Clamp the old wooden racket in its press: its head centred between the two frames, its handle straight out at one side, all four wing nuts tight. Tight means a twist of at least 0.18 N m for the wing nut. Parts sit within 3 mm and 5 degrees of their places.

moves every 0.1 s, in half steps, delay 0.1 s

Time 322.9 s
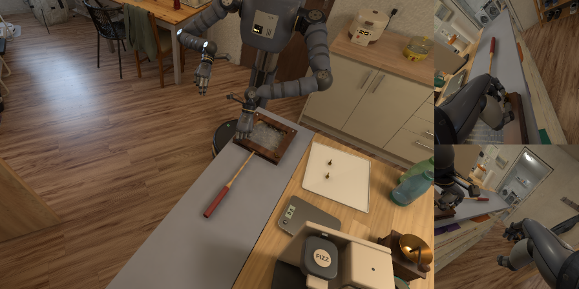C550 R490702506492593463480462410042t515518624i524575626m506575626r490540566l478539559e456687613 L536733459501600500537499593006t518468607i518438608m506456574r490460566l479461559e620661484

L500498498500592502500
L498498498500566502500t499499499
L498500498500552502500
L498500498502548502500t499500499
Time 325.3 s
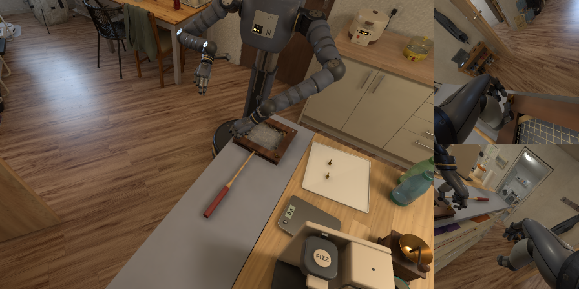C550 R490702506492593463480462410042t515518624i524575626m506575626r490540566l478539559e456687613 L535730458501600500599499513006t518468606i518438608m506456574r490460566l479461559e626646481

L502494502500464500500i500501500
L502496502500462500500
L500500502502456500500
L502498500500450500500
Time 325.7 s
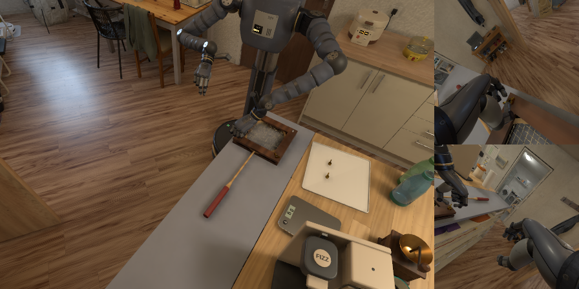C550 R490702507492593463480462410042t515518624i524575626m506575626r490540566l478539559e456687613 L536729459501600500592500540005t518468606i518438608m506456574r490460566l479461559e624637480

L502498498500446500500e511536504
L502498498500444500500
L500500500500424500500e476532502
L498500502498400500500
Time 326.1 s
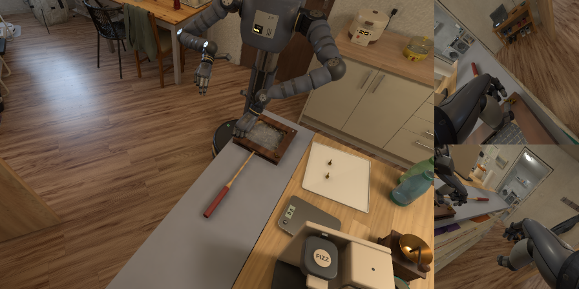C550 R490702506492593463480462410042t515518624i524575626m506575626r490540566l478539559e456687613 L537729458500600501566499575005t518468606i518439608m506456574r490460566l479461559e626644481

L498498502498388500500e430538506
L501500504500384500500
L501500504500382498500e403534517
L499502504502382498500
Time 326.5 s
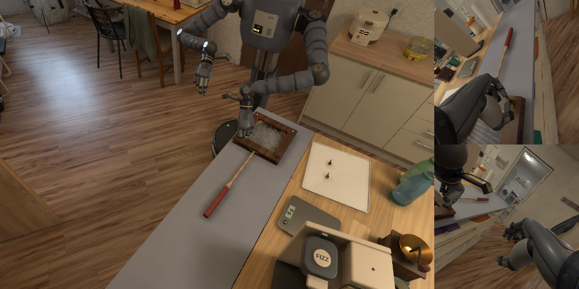C550 R490702506492593463480462410042t515518624i524575626m506575626r490540566l478539559e456687613 L537729459499600500486500599005t518468606i518439608m506456574r490460566l479461559e613653482

L497502505502390498500e406530529
L497506507502398498500
L499510504500416498500
L501518504502438498500
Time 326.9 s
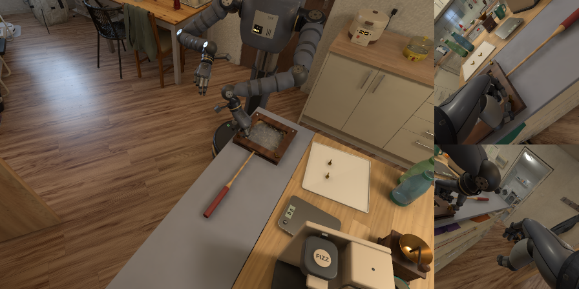C550 R490702506492593463480462410042t515518624i524575626m506575626r490540566l478539559e456687613 L536730459499600500419500558005t518468606i518439608m506456574r490460566l479461559e593660488

L500512502500464500500
L500506502
L500500500500498500500
hold
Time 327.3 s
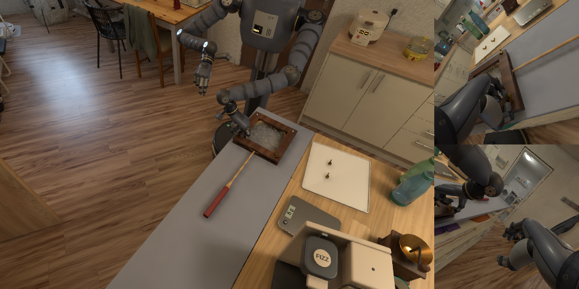C550 R490702506492593463480462410042t515518624i524575626m506575626r490540566l478539559e456687613 L536732460500600500408500538005t518468606i518439608m506456574r490460566l479461559e586663492

hold
hold
hold
L500506500500528500500
L502510498500558500500e541488479
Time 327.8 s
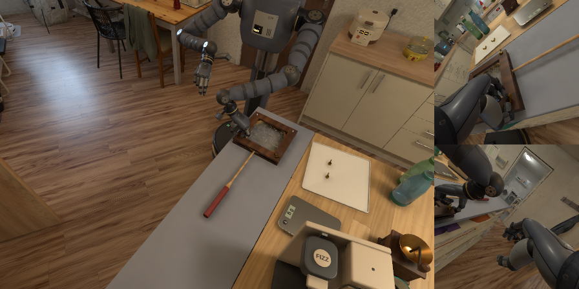C550 R490702506492593463480462410042t515518624i524575626m506575626r490540566l478539559e456687613 L536732460500600500409500541005t518468606i518439608m506456574r490460566l479461559e586663493

L504508497500584500500e562478469
L504502497500602500500e579474466
L502500498500610500500
L502500498502614502500t499500500e591464472
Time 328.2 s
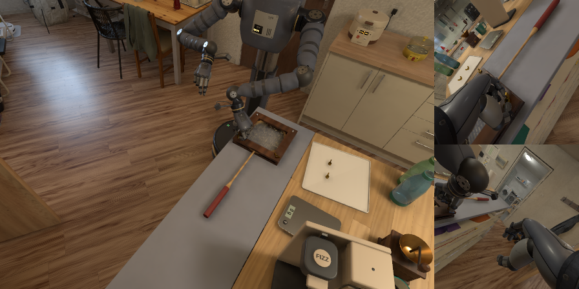C550 R490702506492593463480462410042t515518624i524575626m506575626r490540566l478539559e456687613 L536733459500600500455501589006t518468606i518438608m506456574r490460566l479461559e598659487

L502502498502616502500
L500502498500616500500e585462485
L500500498500616500500
L500498498500610502500t499499501e552458493
